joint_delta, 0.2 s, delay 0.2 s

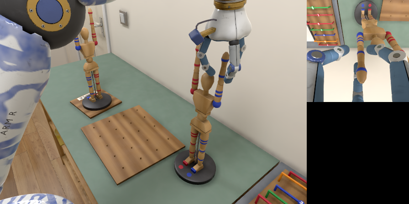R joints -4 30 -8 55 4 87 -62, 611 -2 392, 14 -1 -99, 50 86 6, 37, tips 0 -27 146, 23 14 147, -23 13 146. Torso joints 590. Base. Camera 204 -283 624, 48 67 -56, 81 -59 -1

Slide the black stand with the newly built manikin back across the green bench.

R504471464550518483461501t500500500i500500500m500500500 B500500500
